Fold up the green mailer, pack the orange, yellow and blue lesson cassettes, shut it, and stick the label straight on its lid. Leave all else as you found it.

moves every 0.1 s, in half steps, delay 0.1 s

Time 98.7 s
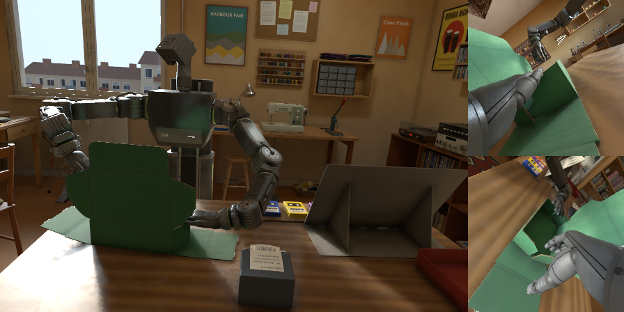C514 R391588480491600497597508475070t513498605i517579606m504583605r490584602l476584588e339539551 L472615471442580514581557508025t544412562i522380582m504371585r485378582l466396570e536574533

R480574502t500504500m500495500r500495500l501492503 Ll497507507
R493572500t500503500i500498500r500495500 Lt498501501
R506564498t500509500i500496500m499500500e510524493 Lt497500501l497507507
R522548497t500501500i500501500r500498500
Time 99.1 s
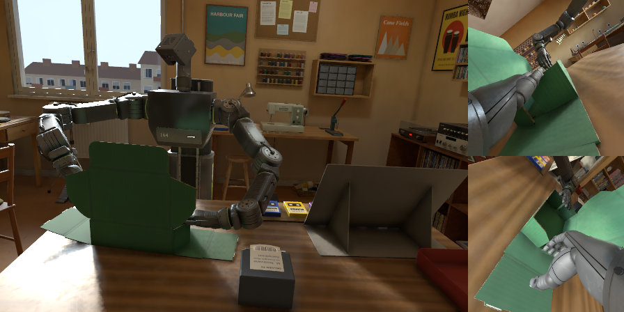C514 R387600481491600497596508475056t513505605i518573605m504575605r490575602l477575591e339544552 L472615471442580514581557508024t544412562i522380582m504371585r485378582l467398572e536574533

R534530496t500499500i500501500m500498500r500499500 Lt502501501
R543516494i500501500 Lt501501502l497505505
R545506495 Lt500501502
R543504494
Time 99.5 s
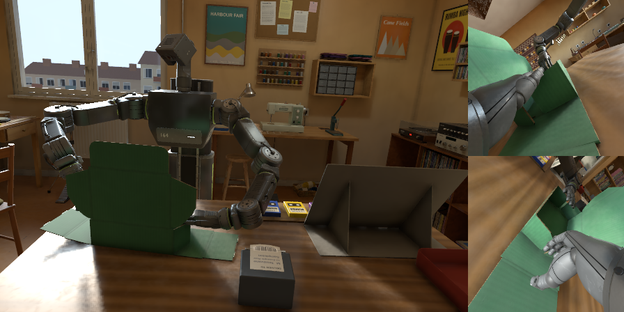C514 R393605480491600497596508475054t513506605i518573605m503573605r490573602l477574592e342546549 L472615471442580514581557507024t545412562i522380582m504371585r485378582l467397572e536574533

R540502494 Lt498501502
R535502494 Ll496504504
R527502496
R518502497 Lt500501502
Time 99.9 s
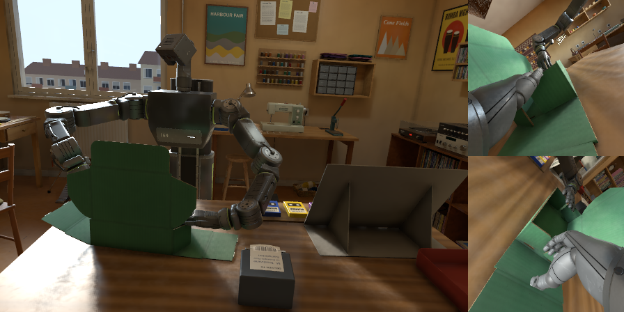C514 R399605479491599497596508475054t513506605i518573605m503573605r490573602l477574592e344546547 L472616471442580515582557508024t542411561i522380582m504371585r485378582l465399574e536574533

Ll498501500
Lt502503504l501498498
R503498505 Lt500502504l503496496
Lt500503505
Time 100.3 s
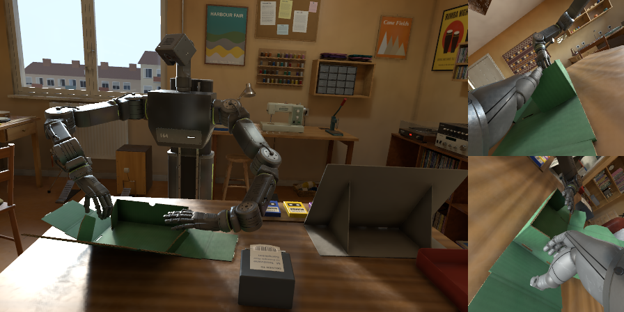C514 R400605478491600497596508475054t513506605i518572605m503573605r490573602l477574592e344546547 L471616471443580518582557510023t543411560i522380582m504371585r485378582l464400574e535574532

R502500503 Lt500503505l502498498
hold
Lt500503506
hold
R501496502t500503500i500497500m500497500r500497500l500497500 Lt500504506
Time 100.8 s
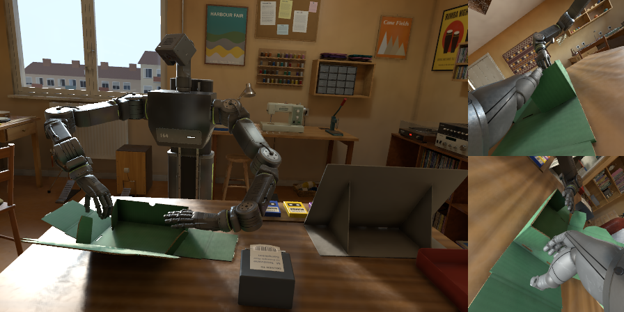C514 R400605479491600497597508475054t513506605i518572605m503573605r490573602l477574592e344546547 L472616471443580518582557510023t543411562i522380582m504371585r485378582l466397572e535574532

R497474502t500509500i500491500m500491500r500491500l500491500
R493450497499500498500t500512500i500488500m500488500r500488500l500488500
R497432475495502493500t500501500i500499500m500498500r500495500l499496500 Lt499503505
R507430451490504490500t500510499i500496500m500498500r500495500l500496500 Lt501504505
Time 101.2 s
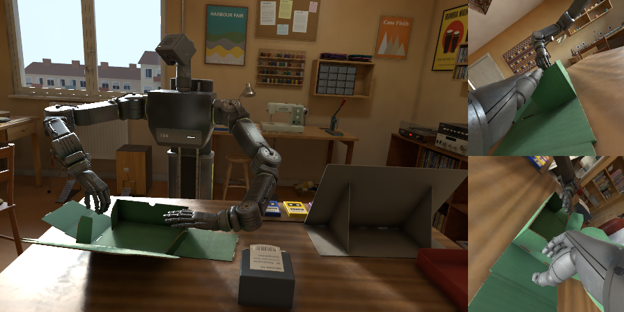C514 R399598478492600496597507475036t513515605i518563606m504563605r490563602l477564592e343544547 L471616471443580518582557510024t542412562i522380582m504371585r485378582l466397572e535574532

R518442426487506485500t500501500i500497500m500498500l500498500e537492466 Lt501503505
R524456414483508483500t500504500m500495500 Lt502504505
R525470408483508483500t500502500m500499500 Lt501503505
R521482412485506486500t501515497i500492498m500497499 Lt500503505
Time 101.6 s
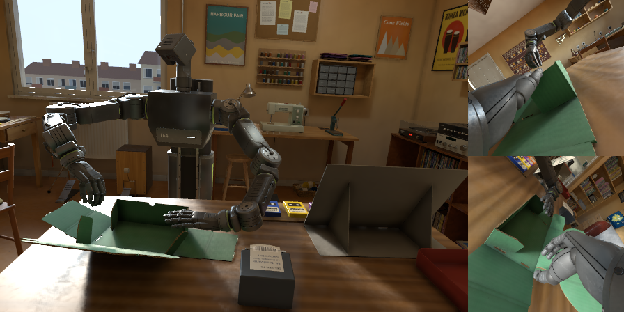C514 R402590464501599488596496471030t513518605i518560605m504561605r490560602l477562592e350543542 L471616471443580518582557510024t542412562i522380582m504371585r485378582l466397572e535574532

R511498423t500501500i500499500m500498500
R503512439495502496500i500501500 Lt499503505
R500532463m500500501
R501546484
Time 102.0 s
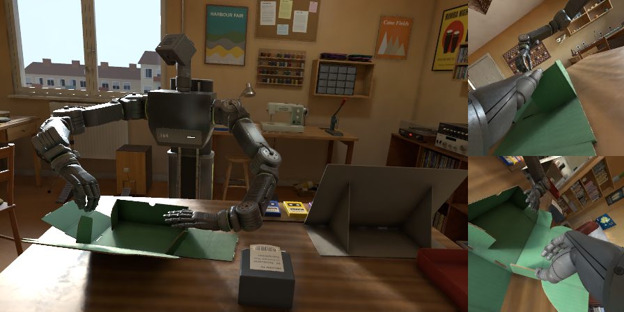C514 R403591452505599485595491470026t513520604i518559605m504560605r490560602l477562592e359546535 L472616471443580518582557510024t542412562i522380582m504371585r485378582l466397572e535574532

R500552497
R501548502
R502532503
hold
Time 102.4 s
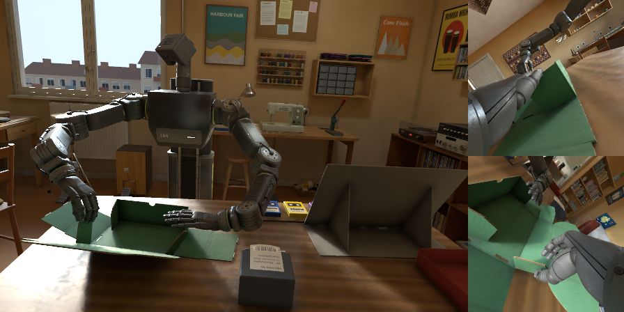C514 R402598451505599484595491470028t513519604i518560605m504560606r490560602l477562592e361549535 L471616471443580518582557510024t542412562i522380582m504371585r485378582l466397572e535574532

hold
Rt500504500i500497500m500496500r500496500l500497500
Rt500505500i500495500m500494500r500495500l500496500
Rt500505500r500495500l500496500
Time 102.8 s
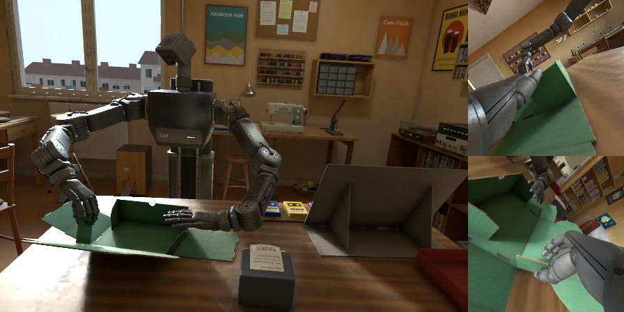C514 R403599451504599484595491470023t513522605i518557605m504557606r490557602l477560592e361550535 L471616471443580518582557510024t542412562i522380582m504371585r485378582l466397572e535574532

Rt500504500i500495500m500494500r500495500l500495500
Rt500504500i500495500m500494500r500495500l500495500 Lt499503505
Rt500504500i500495500m500494500r500495500l500495500
Rt500504500i500495500m500494500r500494500l500494500
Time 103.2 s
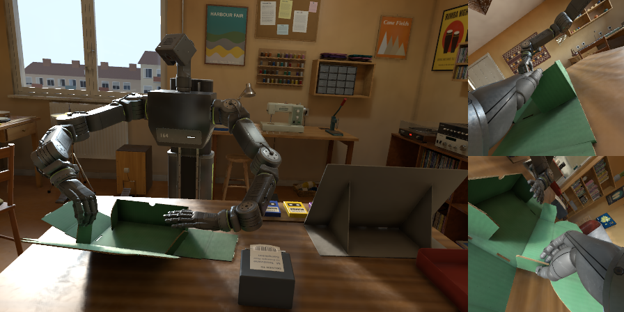C514 R403599451504599484595491470013t513526605i518552605m504551606r490552602l477555592e361550535 L471616471443580518582557510024t542412562i522380582m504371585r485378582l466397572e535574532

Rt500505500i500495500m500494500r500495500l500494500
Rt500505500i500495500m500494500r500494500l500494500
Rt500501500i500495500l500494500
Rt500502499i500495500m500498499r500498499l500495500
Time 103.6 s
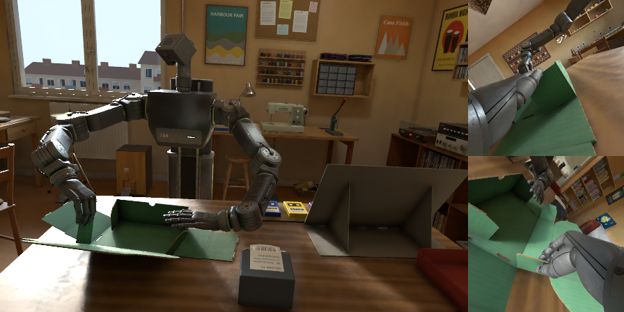C514 R403599451504599484595491470004t513529605i518546606m503545606r490547603l477548592e361550535 L471616471443580518582557510024t541412562i522380582m504371585r485378582l466397572e535574532

Rt501515494i500494497m500496497r500497498l500494500
Rt503528488i499489494m500494496r500496498
Rt504533483i499487492m501491495
Rt505530484i499489493r501494498
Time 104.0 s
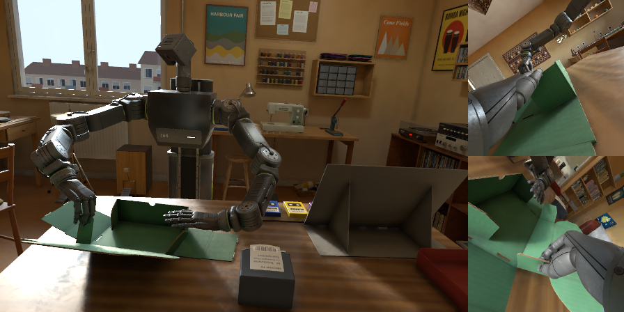C514 R403599451504599484595491470000t512532604i517541604m503545606r489547603l476541592e361550535 L471616471443580518582557510024t541412562i522380582m504371585r485378582l466397572e535574532

Ri499488493m501489494r501493497
Ri500487493
Rt504528485
Ri498487494m500488494
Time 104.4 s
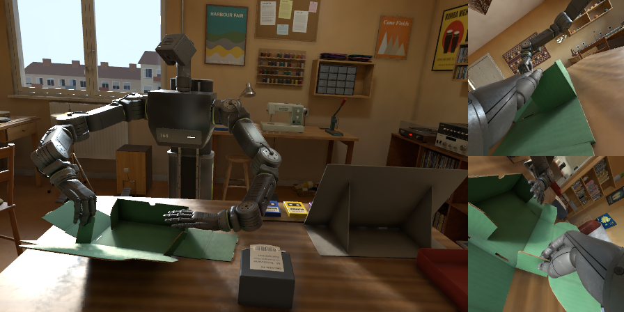C514 R403599451504599484595491470000t513533604i518542604m504545606r489547603l476541592e361550535 L471616471443580518582557510024t541412562i522380582m504371585r485378582l466397572e535574532

hold
hold
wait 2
R502498506t504528485m497488493r502492497
R502496506
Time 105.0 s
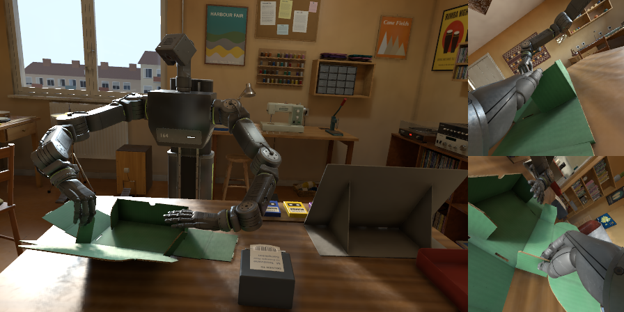C514 R403599451504599484595491470000t513533604i518542604m507544606r489547603l476541592e361550535 L471616471443580518582557510024t541412562i522380582m504371585r485378582l466397572e535574532

hold
Rt505528485m501489494
hold
R501500502
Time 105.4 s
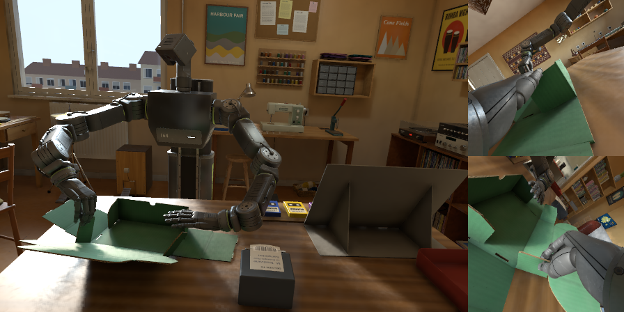C514 R403599452504599484595491470000t512533604i517542604m501544606r489547603l476541592e361550535 L472616471443580518582557510024t541412562i522380582m504371585r485378582l466397572e535574532

hold
R501502502 L501506504
R502504503 L500494507
R502504503 L501480512t499502505
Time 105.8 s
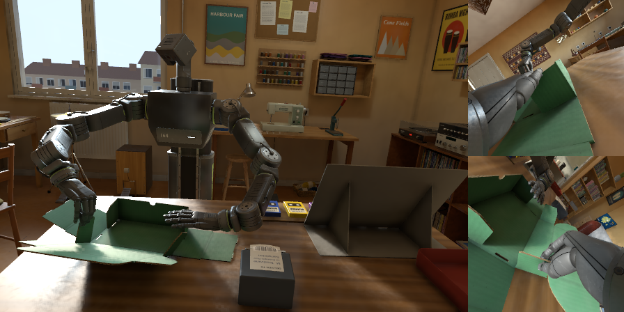C514 R403599452504599484595491470000t512533604i517542604m501544606r489547603l476541592e361550535 L472616471443580518582556510024t541412563i522380582m504371585r485378582l466397572e536573532

L503464518
L507450517t499502503
L511438512t499501501
Ri499485492 L512446506t502500499
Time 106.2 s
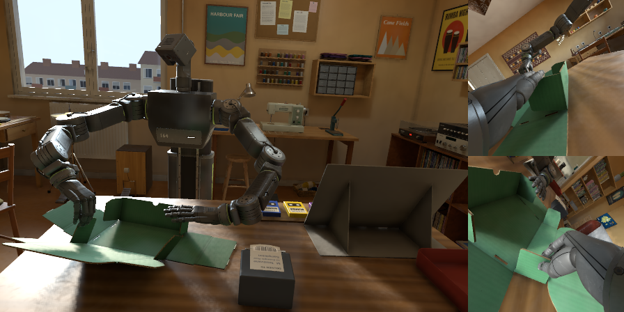C514 R402599451504599484595491470000t513534603i517544605m501543605r490543602l476541592e361550535 L472610473443581518582556510026t540414568i522380582m504371585r485378582l466397572e541571534

L510464503t506499497
Rt503526486i499482490r500498499 Lt505499496
Lt503499496
Lt499499498
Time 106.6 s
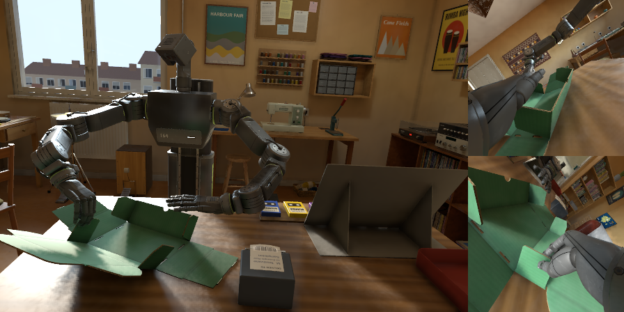C514 R402599451504599484595491470000t514535603i517545605m501542605r490542601l476541592e361550535 L473604473443581518582556510026t546414564i522380582m504371585r485378582l466397572e543569535

Lt500499499
Rt502525487
hold
L501500504
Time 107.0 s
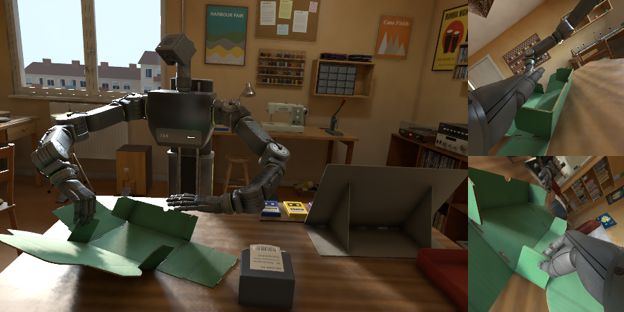C514 R402599451504599484595491470000t514534603i517545605m501542605r490542601l476541592e361550535 L473604473443580518582556510025t546413563i522380582m504371585r485378582l466397572e543569535

Rm503490494 L502500506t501500500
hold
hold
Lt498499500
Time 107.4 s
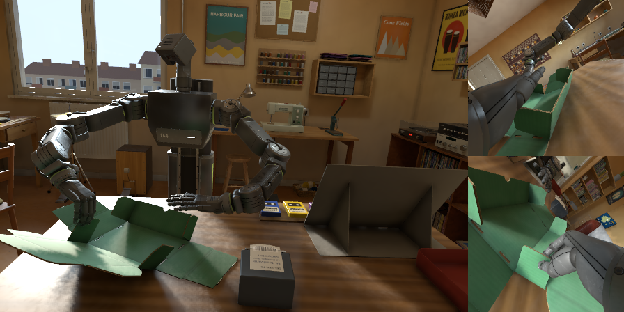C514 R402599451504599484595491470000t514534603i517545605m502542605r490542601l476541592e361550535 L473604474443580518582556510025t547413563i522380582m504371585r485378582l466397572e543569535

Rt501525487 Lt497499500
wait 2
Lt510508504i498504505m499507507r500502502
Lt520529518i494514513m499542520r501520514l501508507
Lt512555533i492523518m500579506r503563515l506536516
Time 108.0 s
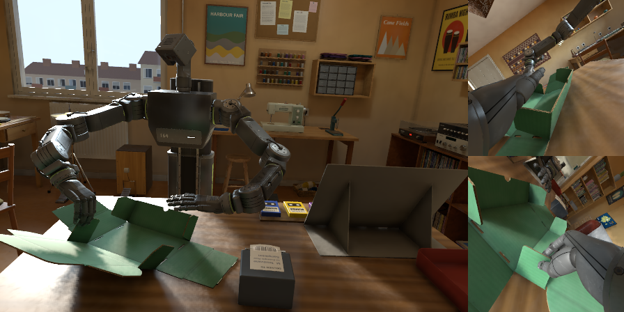C514 R402599451504599484595491470000t514534603i517545605m502542605r490542601l476541592e361550535 L473604474443580518582556510025t549416565i521381584m504375590r485379583l466397572e543569535

Rt500525487i499481490r500499500 Lt482574538i493523516m502581472r506583485l513564499
Lt455572525i496519510m502551457r505564462l514560473
Lt455550510r504528460
Lt474526499r501505479l504509476
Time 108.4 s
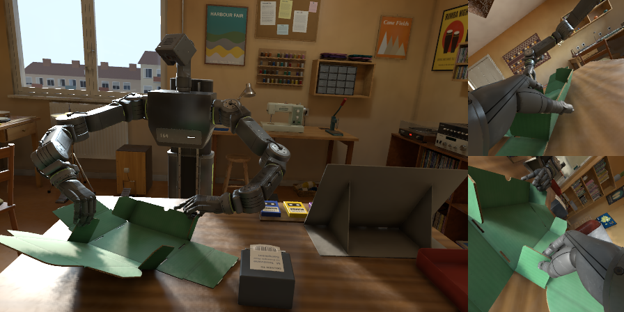C514 R402599451504599484595491470000t513534603i517545605m502542605r489542602l476541592e361550535 L473604474443580518582556510045t533494606i513409603m505463568r491465568l477466566e543569535

Lt491511498l504500493
Lt495504499r500500497l502500496
Lt496501499l501499497
Rt499525487m503489493r501498499 L503498505l501500498
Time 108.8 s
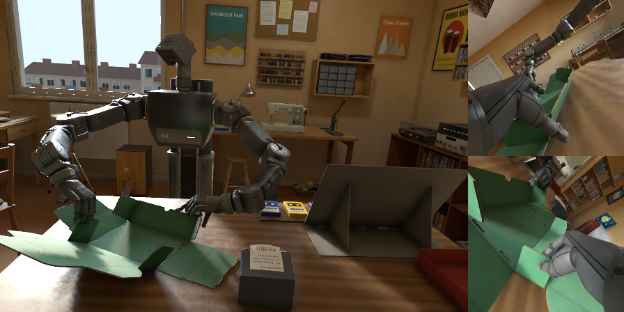C514 R403599451504599484595491470000t513534603i517545605m502542605r489542602l476541592e361550535 L473604474443580518582556510059t514510603i513414605m505464562r492466556l482468551e543569535

L510486510l500499499
L519470516
L527454517e521476505
L529436516t500493501i500504500e524468503
